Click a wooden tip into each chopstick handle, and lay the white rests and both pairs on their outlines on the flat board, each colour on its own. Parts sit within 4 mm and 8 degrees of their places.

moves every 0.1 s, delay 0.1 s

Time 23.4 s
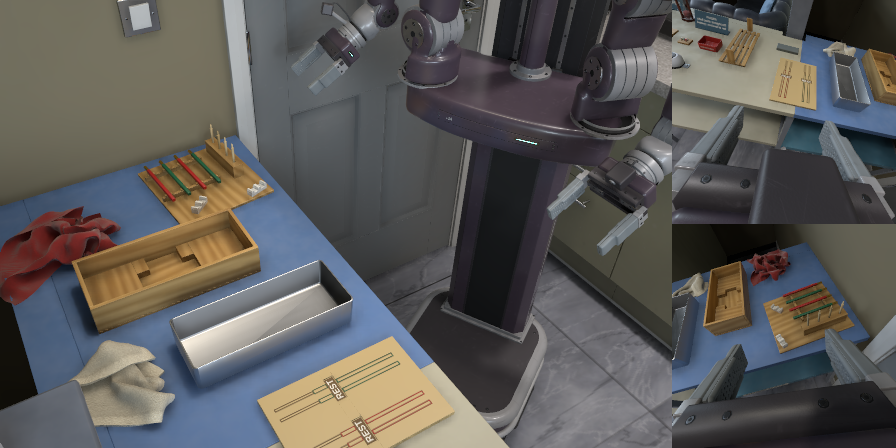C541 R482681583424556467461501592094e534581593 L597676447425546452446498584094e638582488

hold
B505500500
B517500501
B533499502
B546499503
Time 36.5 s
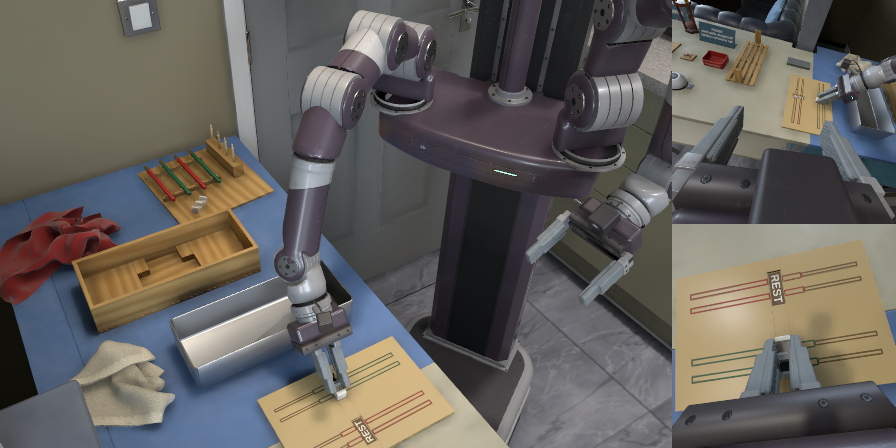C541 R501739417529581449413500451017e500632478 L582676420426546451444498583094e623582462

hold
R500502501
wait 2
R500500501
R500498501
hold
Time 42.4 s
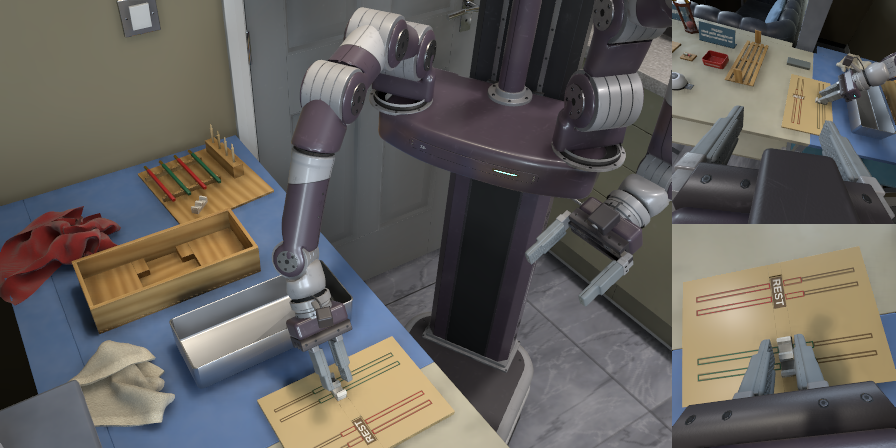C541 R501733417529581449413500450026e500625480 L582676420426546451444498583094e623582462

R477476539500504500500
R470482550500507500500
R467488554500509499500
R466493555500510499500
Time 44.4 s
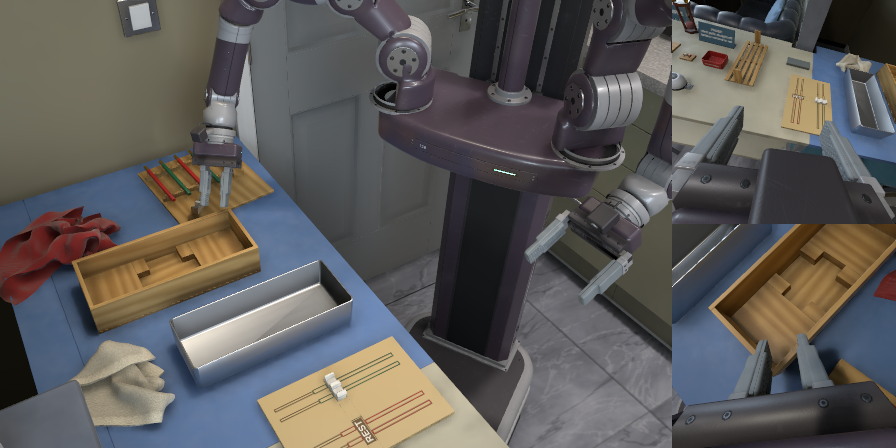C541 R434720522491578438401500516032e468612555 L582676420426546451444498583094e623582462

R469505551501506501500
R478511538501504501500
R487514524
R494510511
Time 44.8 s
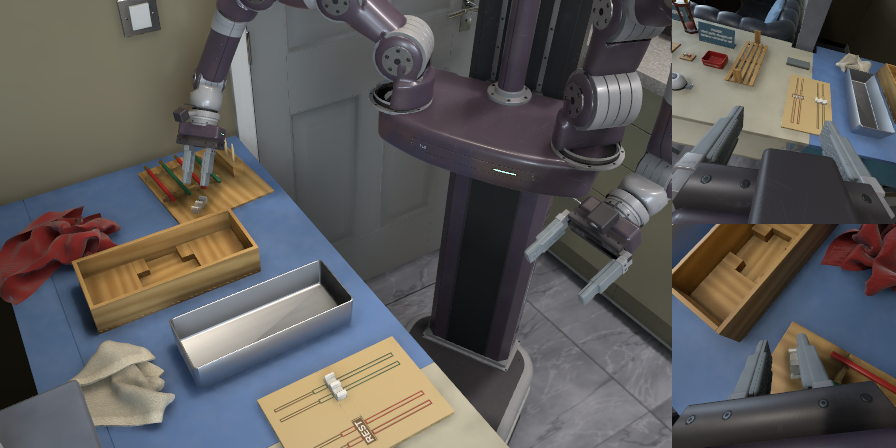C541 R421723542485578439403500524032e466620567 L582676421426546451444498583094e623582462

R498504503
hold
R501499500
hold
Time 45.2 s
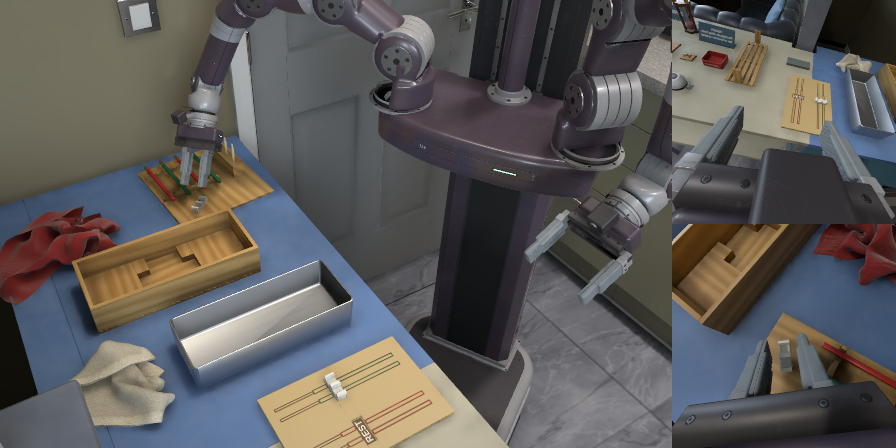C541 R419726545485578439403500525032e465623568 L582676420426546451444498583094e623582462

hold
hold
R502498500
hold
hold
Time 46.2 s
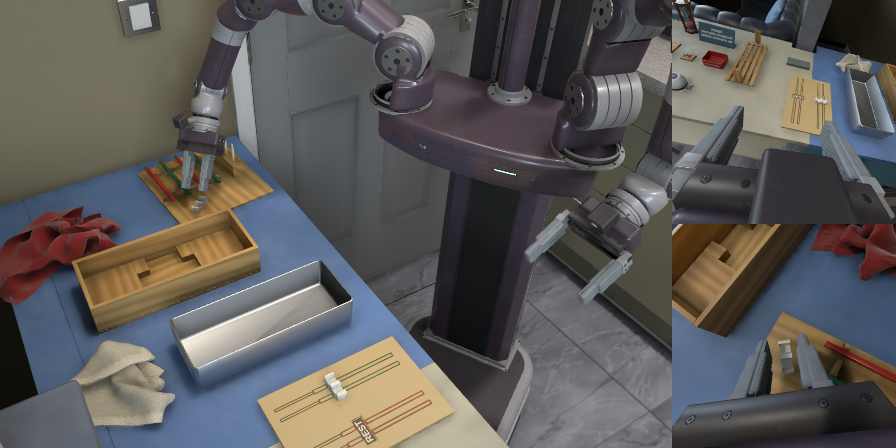C541 R420729544482578440404500530032e465625568 L582676421426546451444498583094e623582462

R501518499
R501513500500501500493
R501508500
R501505500
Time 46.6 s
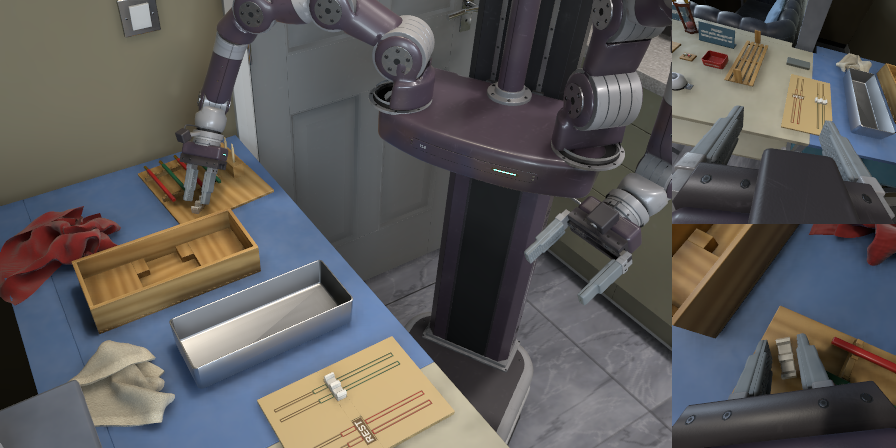C541 R420737543480578441405501532025e463631568 L582676421426547451444498583094e623582462

hold
hold
R501499499500500500475
hold
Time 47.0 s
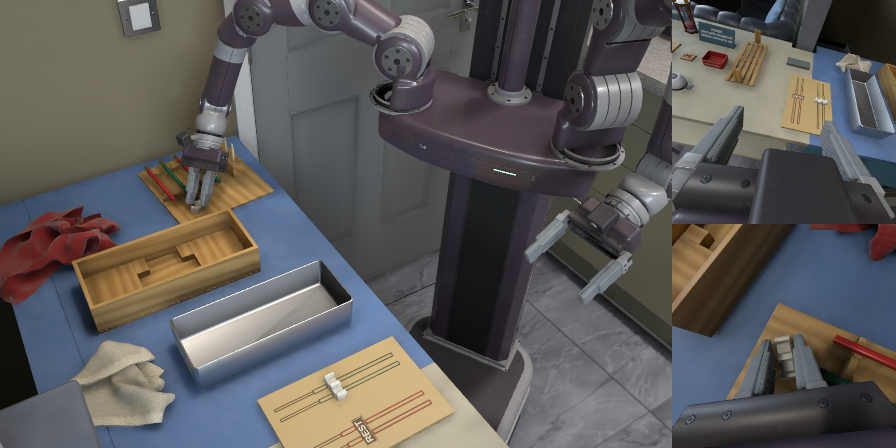C541 R420739544480578441405501532025e463633568 L582676421426546451444498583094e623582462

hold
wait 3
R501493500
R501485500
R501476500
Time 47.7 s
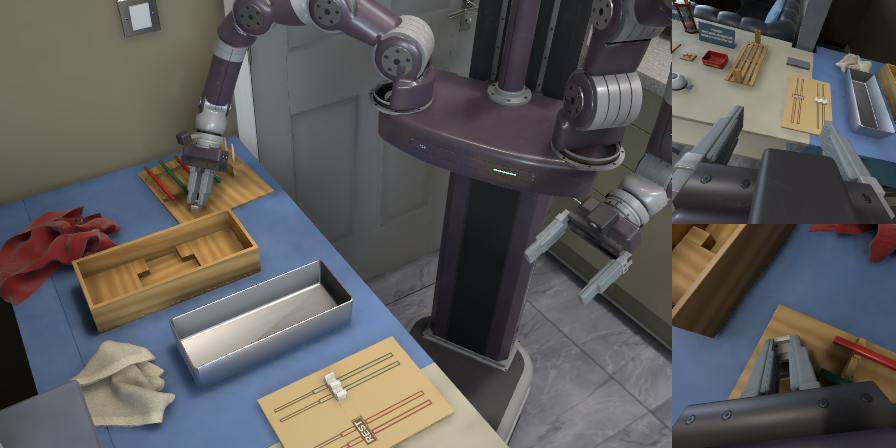C541 R420737543480578441405501533017e463632568 L582676421426547451444498583094e623582462

R503470498
R507461490500498500500
R513457479500496500500
R523464465500494500500
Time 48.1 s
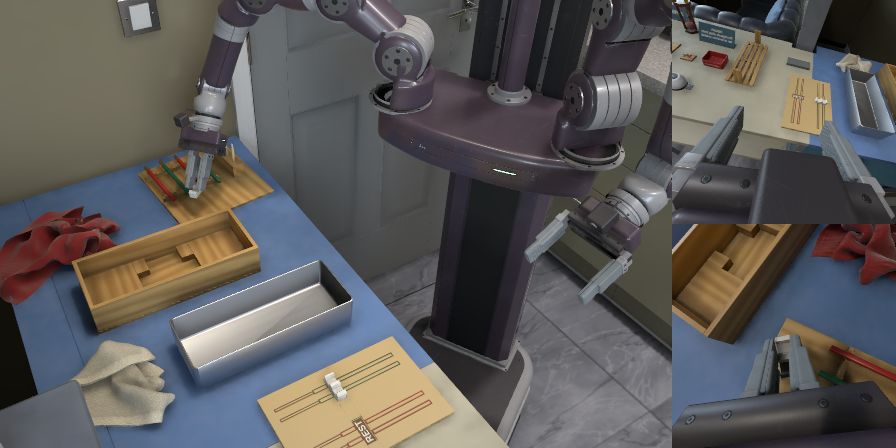C541 R422723541481578441405500531017e466620566 L582676421426546451444498583094e623582462

R530476453499493500500
R534485447499491500500
R535489445499490499500
R535492445499490499500
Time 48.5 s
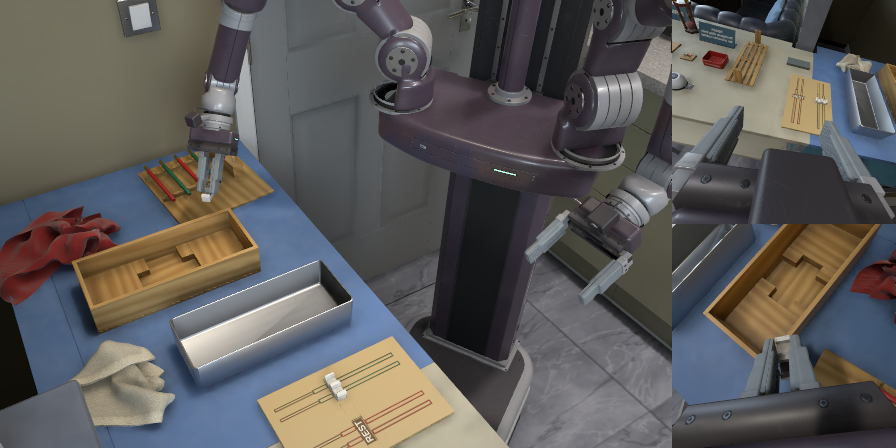C541 R434714521487578439402500521017e471607555 L582676420426546451444498583094e623582462

R535494445500490500500
R536495445500490500500
R536496445499491500500e509493462 Le500500501
R536497446499491500500
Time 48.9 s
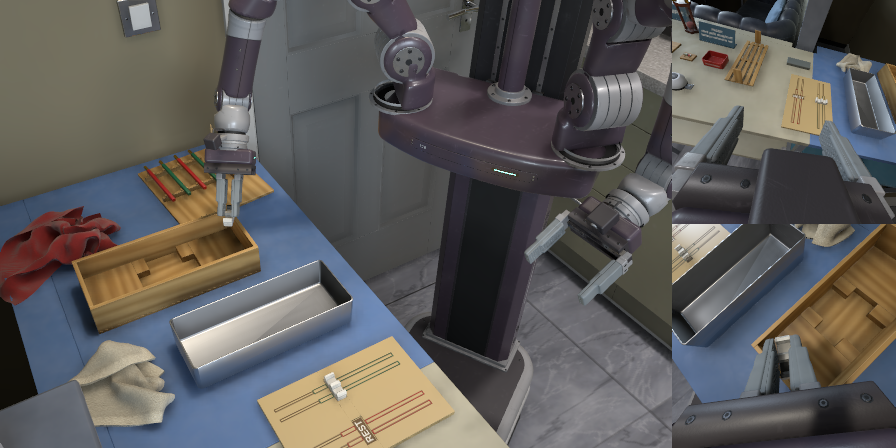C541 R448712498495579439400500507017e476602539 L582676420426547451444498583094e623582462

R535497446499490500500
R535498446499490500500
R535498446499490500500
R536499446499490500500
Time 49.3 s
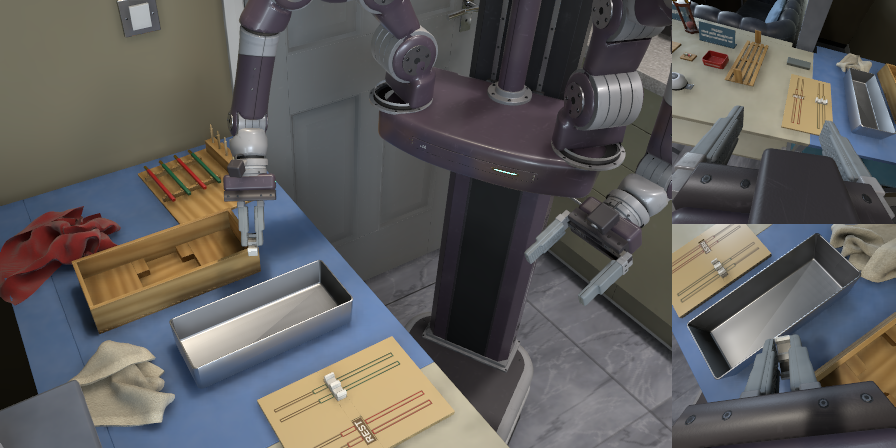C541 R464711472505579438400500492017e483601519 L582676420426547451444498583094e623582462

R536500446500490500500
R535500446500491500500
R535500446499491500500
R534500446499491500500
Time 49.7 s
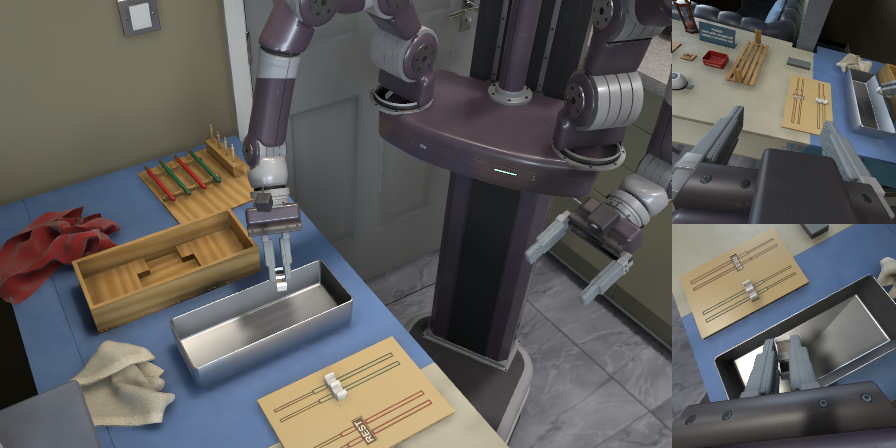C541 R477711452512579440402500480017e489602508 L582676420426547451444498583094e623582462

R534501446499490500500
R535502446499490500500
R535502446499491500500
R534503446499491500500
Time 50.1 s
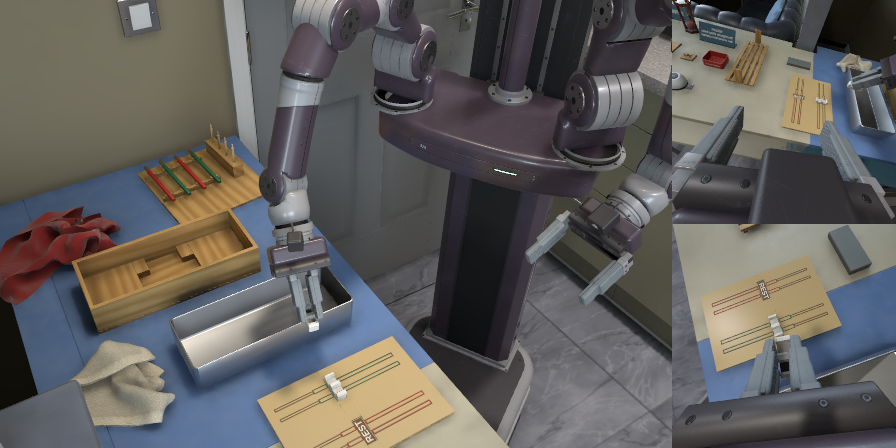C541 R492712430520579442406500467017e497606493 L582676420426547451444498583094e623582462

R534505447499491500500
R534509447499491500500
R532514449499492500500
R527526457499494500500
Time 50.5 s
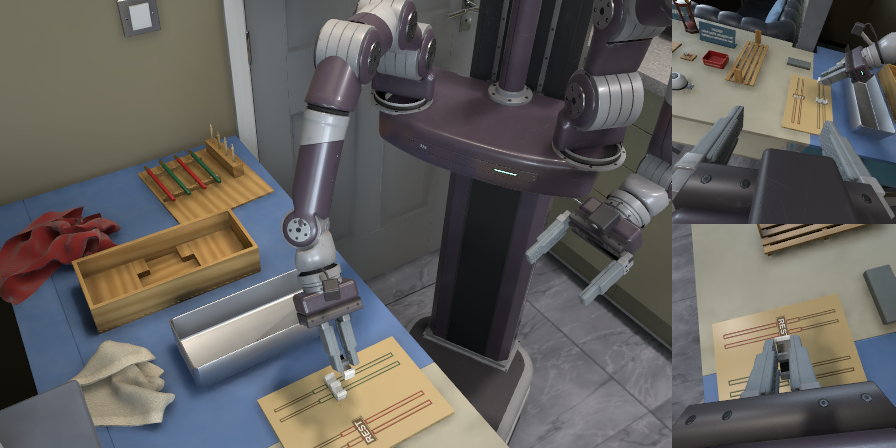C541 R506716407528579445411500455017e505614480 L582676420426547451444498583094e623582462

R520536468499496500500
R511536482
R503529494
R500516500
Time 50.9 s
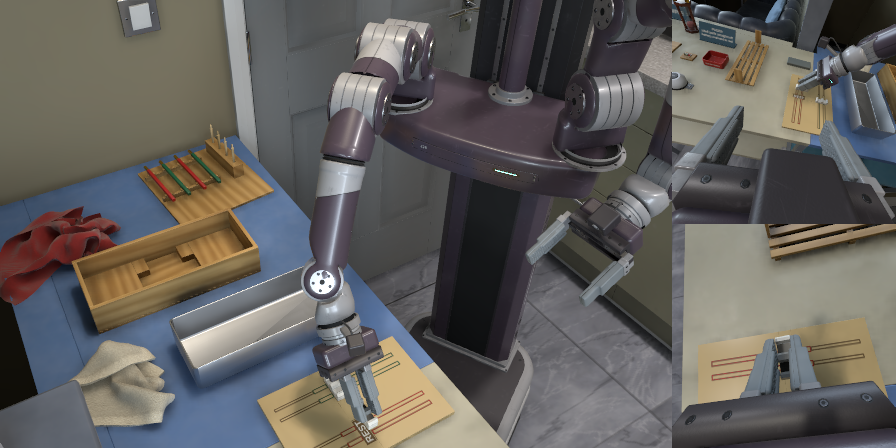C541 R513729395531579447413500450017e510631472 L582676420426547451444498583094e623582462

R500506502
hold
hold
hold
hold
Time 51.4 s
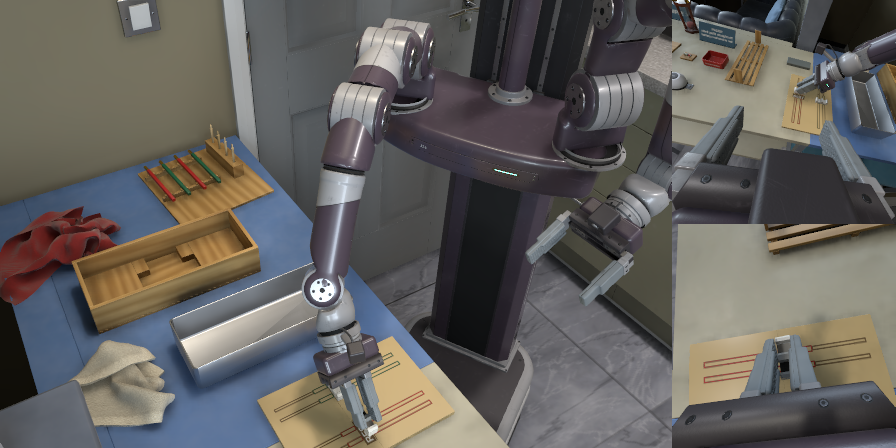C541 R513732396530579446413500450017e510635471 L582676420426546451444498583094e623582462

R499499502
hold
R499499502
hold
hold
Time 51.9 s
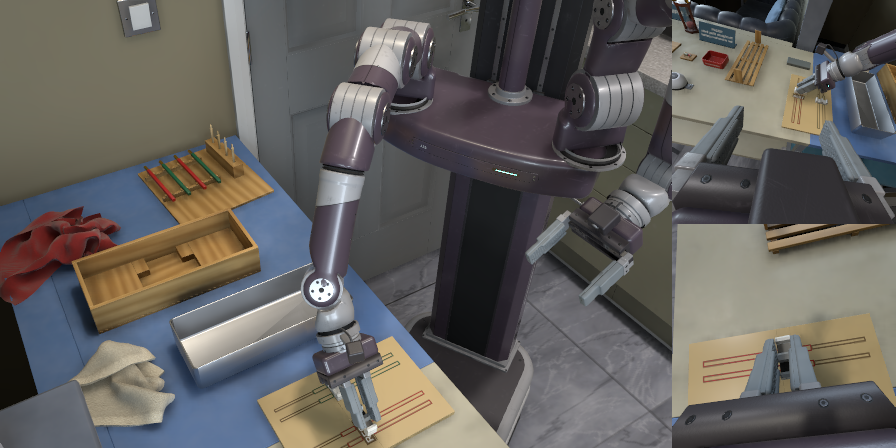C541 R513732396530579446413500450017e510635471 L582676420426546451444498583094e623582462

hold
R500505501
R501510502
R501511502499500499500
R500508501
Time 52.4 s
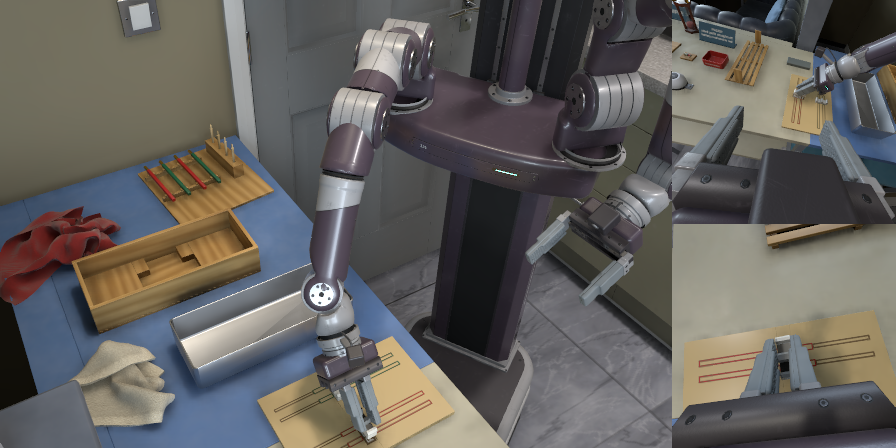C541 R513736396531578446413500450017e509638471 L582676420426546451444498583094e623582462

R500507501
R500505501
R500502501
R500501502
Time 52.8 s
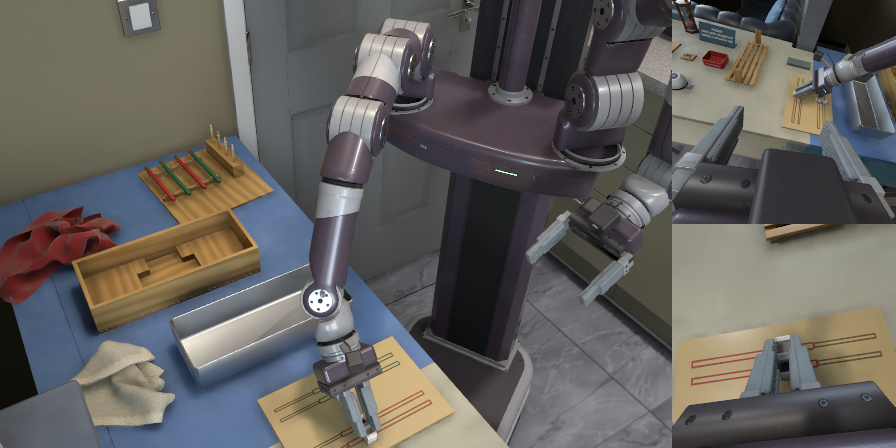C541 R513738396531578446413500450017e509641471 L582676420426546451444498583094e623582462

R500502502
hold
hold
R500500502
R500498502
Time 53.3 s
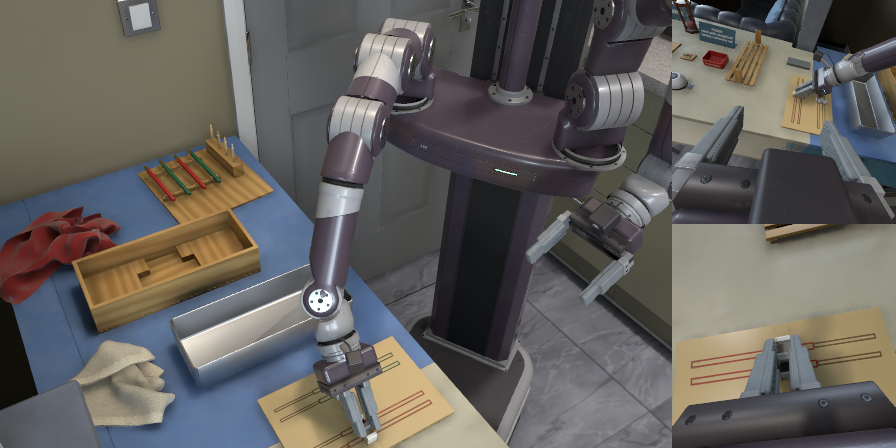C541 R513738396531578445413500450017e509641471 L582676420426546451444498583094e623582462

hold
R500498503
hold
hold
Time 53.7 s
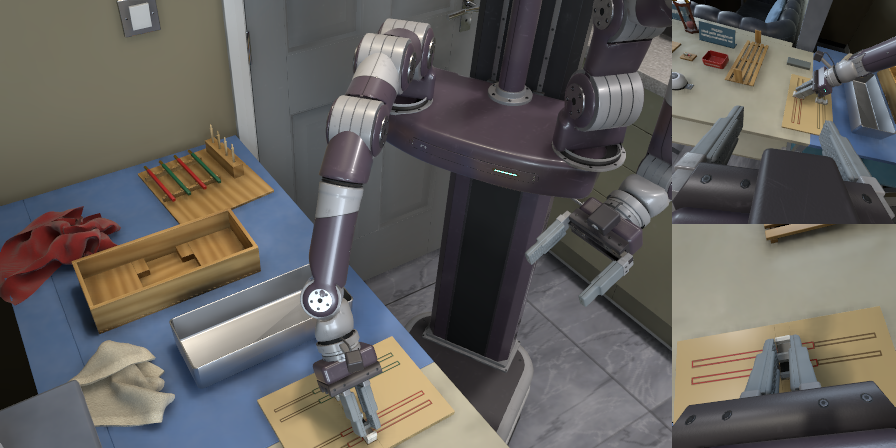C541 R513738396531578446413500450017e509641471 L582676420426546451444498583094e623582462

R500500501
R500502501
R500502501
R500501501
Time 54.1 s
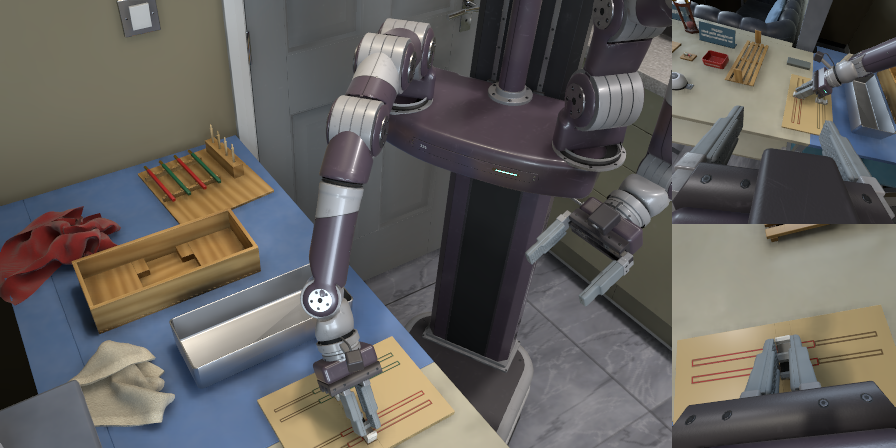C541 R513739396531578446413500450017e509641471 L582676420426546451444498583094e623582462

hold
hold
R500500501500500500510
R500500501500500500509
hold
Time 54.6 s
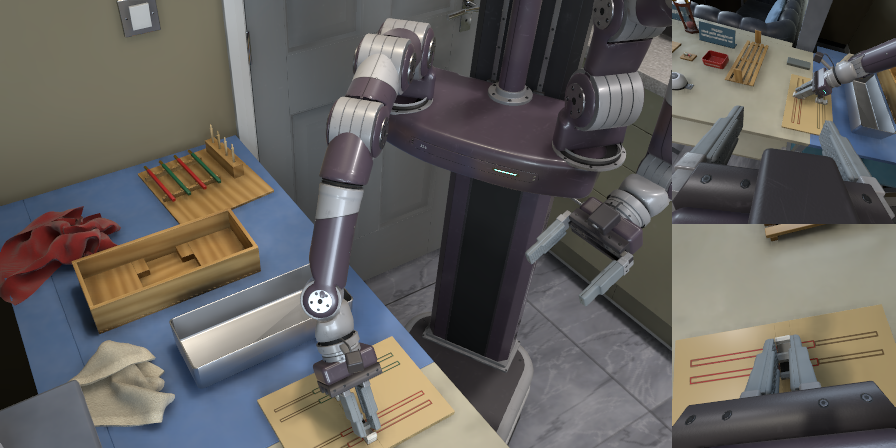C541 R513739396531578446413500450023e509641471 L582676420426546451444498583094e623582462

hold
R500494501
R500487502
R500479501
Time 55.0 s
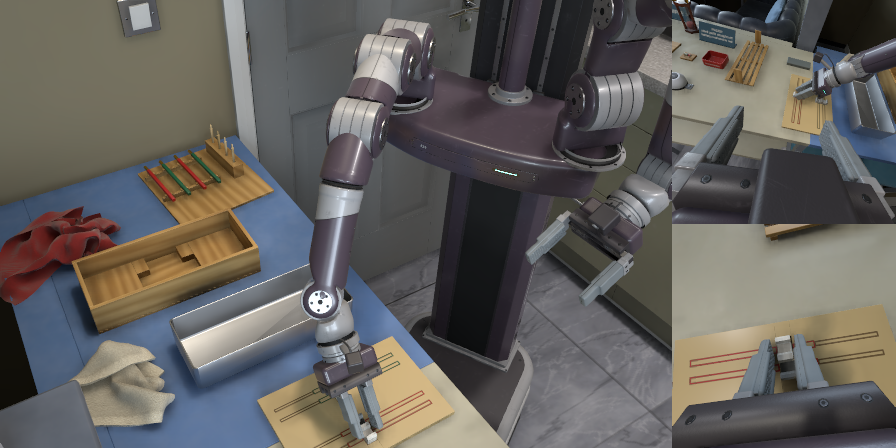C541 R513738396531578446413500450026e509639471 L582676420426546451444498583094e623582462

R500472501499499501500
R496465507499496503500
R488459519500494505500
R478463533501490509500
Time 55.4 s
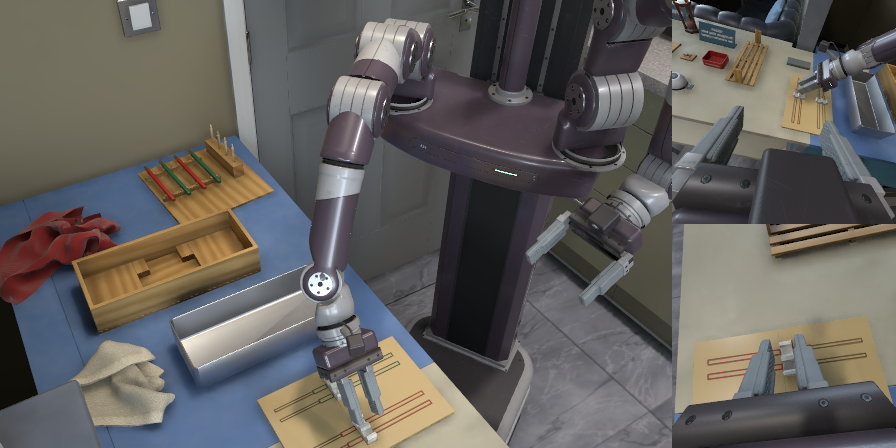C541 R512728397531578445414498449026e509631472 L582676420426546451444498583094e623582462

R470474544503485512500
R466485551504480514500
R465491552504476516500
R465494552504473517500
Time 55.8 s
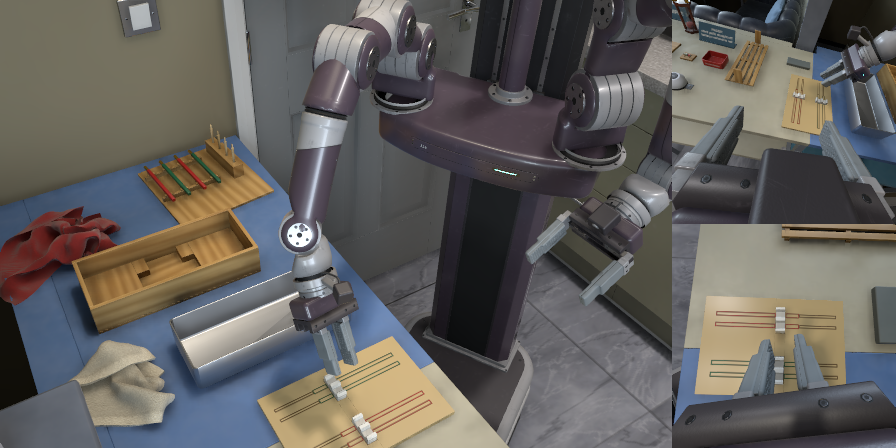C541 R501716413527584453427486433026e504614480 L582676420426546451444498583094e623582462

R465496552505472516500
R465497552505472515500
R465498552505472515500
R465498552506471514500
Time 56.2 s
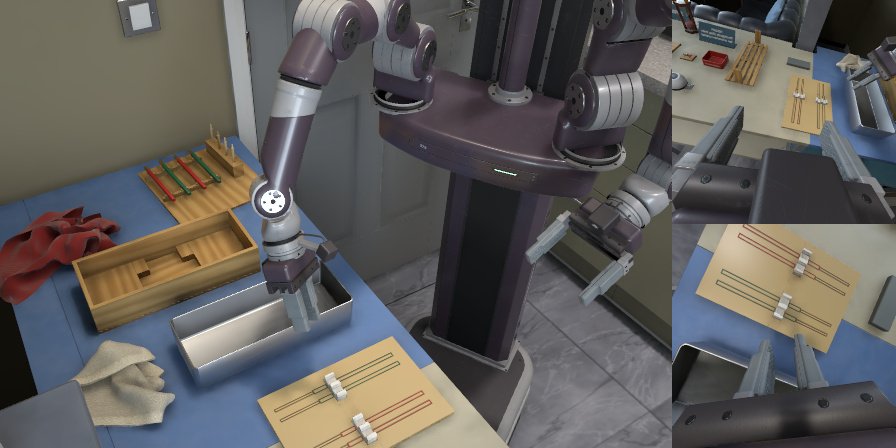C541 R486714434522592467463477410026e497606489 L582676420426546451444498583094e623582462

R465498552507471513500
R465499552507471512500
R465499552508471511500
R464499552508470511500
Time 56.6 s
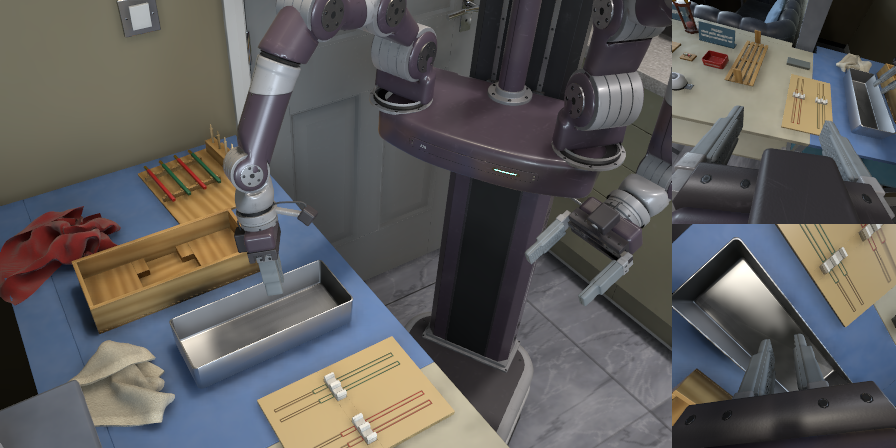C541 R472713455515597482506481402026e491602497 L582676420426546451444498583094e623582462

R464499552509470510500
R464500552510471508500
R464500552510471507500
R464500552510470507500
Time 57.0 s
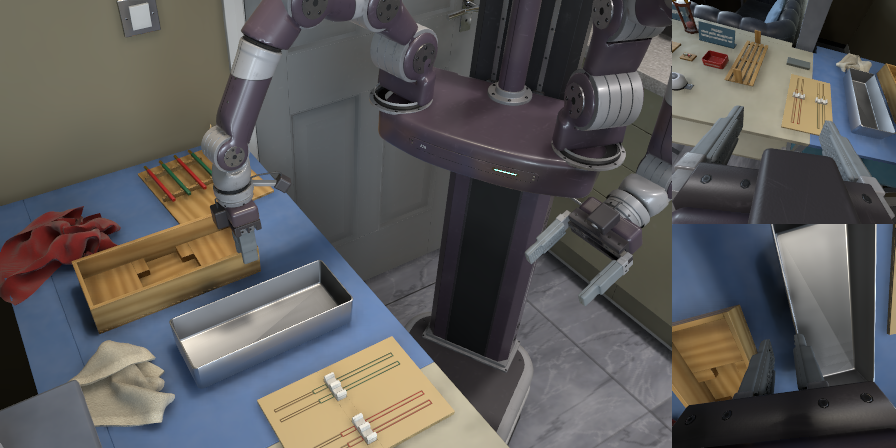C541 R455713479505600499553497415026e484600506 L582676420426546451444498583094e623582462

R464500552511470506500
R464499552512470505500
R464499552513471504500
R464499552514471503500
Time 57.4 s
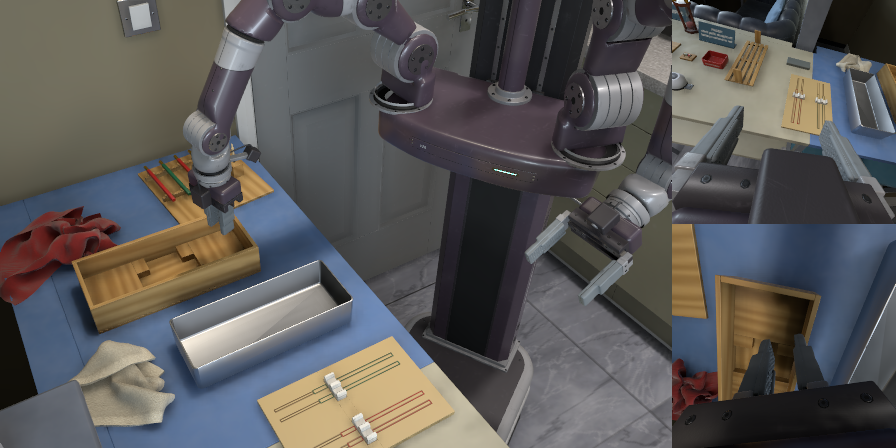C541 R442713498496599512580510441026e480601512 L582676420426546451444498583094e623582462

R464500551514471503500
R464500551515471502500
R465500551516472501500
R464499551516472500500
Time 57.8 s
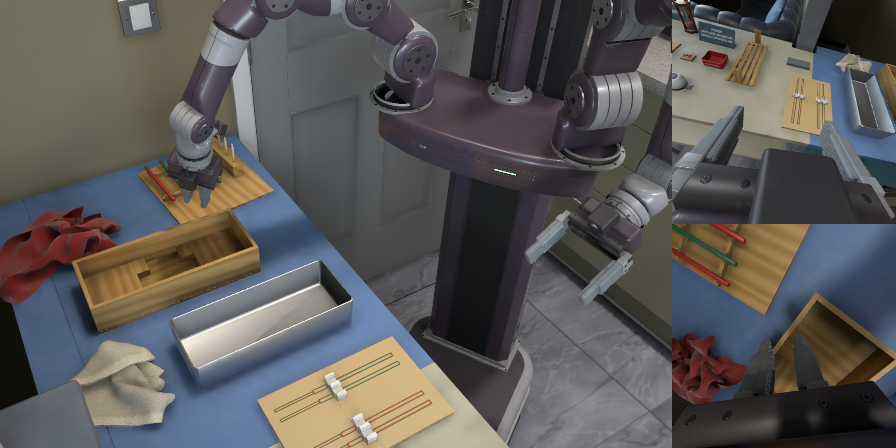C541 R427714519486595527596520481026e474603519 L582676420426546451444498583094e623582462

R464499551516472499500
R464500551517473498500
R464501551518473498500
R464501551518475498500
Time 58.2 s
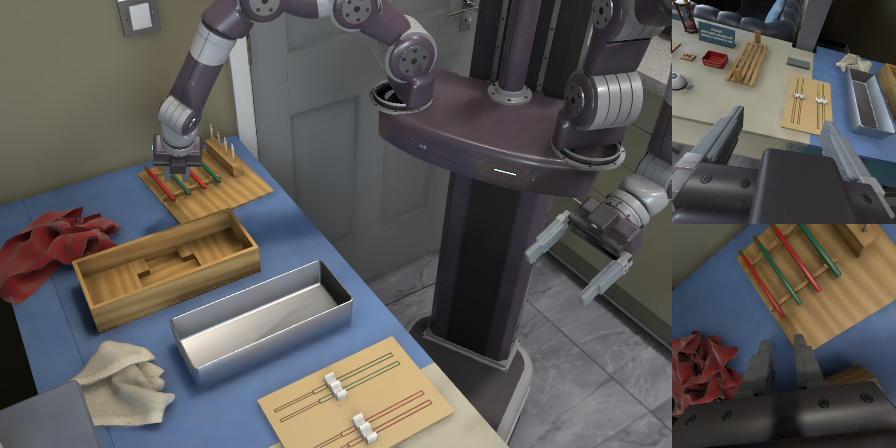C541 R410714542473587541594515529026e466610530 L582676420426546451444498583094e623582462

R463503552517479499500
R463508551515484500500
R465516549512490501500
R474523538508495502500
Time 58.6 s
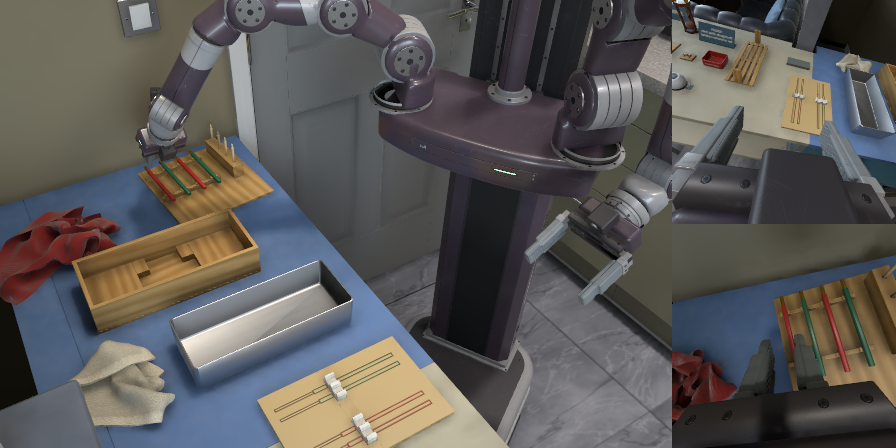C541 R396716561464579549584504554026e462618537 L582676420426546451444498583094e623582462

R487527520504498501500
R497521506
R500510501
hold
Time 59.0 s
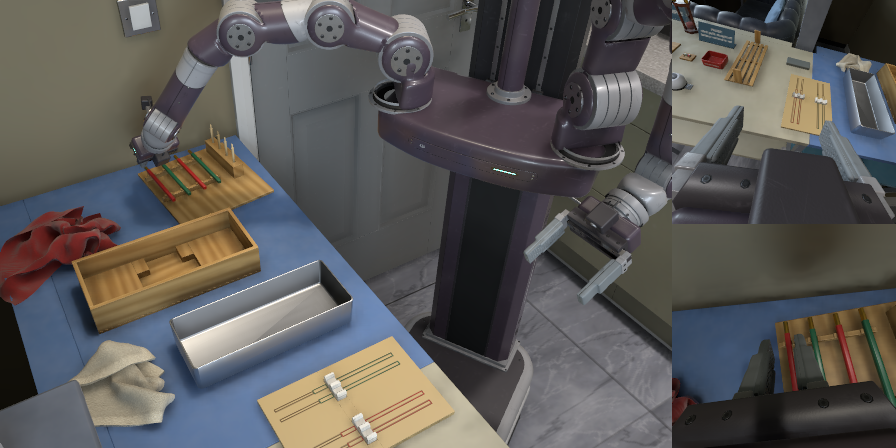C541 R389726571462576553582500558026e458631542 L581676421426547451444498583094e623582462

hold
hold
hold
hold
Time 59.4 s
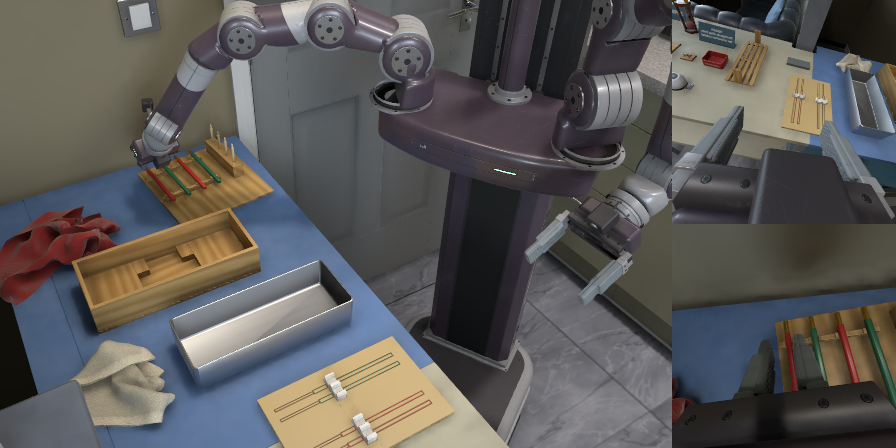C541 R389727571461575553581501558026e458632542 L582676420426547451444498583094e623582462

R502498500
hold
R502498500
hold
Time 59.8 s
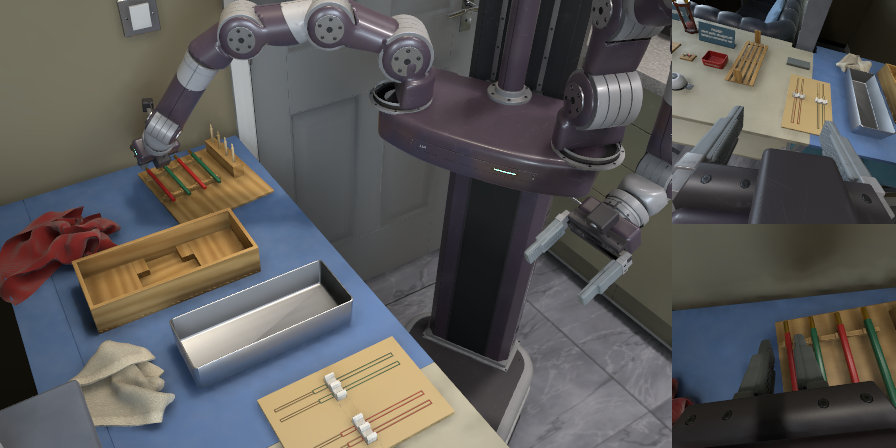C541 R389727571461575553581501558026e458632542 L582676420426547451444498583094e623582462

hold
R502506501501500500500
R503513501
R503517501501500500500
R502517501
